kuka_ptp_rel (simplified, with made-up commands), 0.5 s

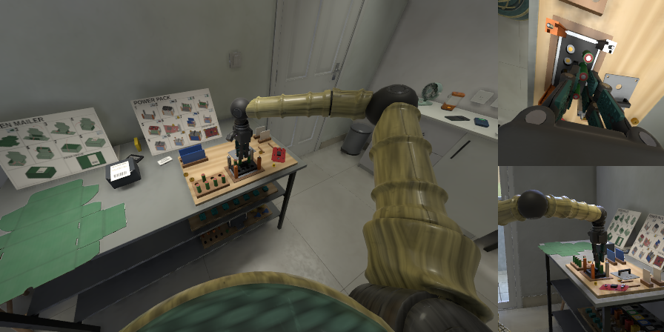R joints 108 42 69 101 101 79 -47, 764 -174 107, 0 0 -100, 98 22 0, 16. Torso joints 563. Camera 130 -24 618, 71 -21 -67, -28 -96 0

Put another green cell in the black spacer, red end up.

PTP_REL {A1 -0.25, A2 -0.21, A3 -0.43, A4 -0.04, A5 -0.85, A6 -0.31, A7 0.23}
GRIP(0.0)
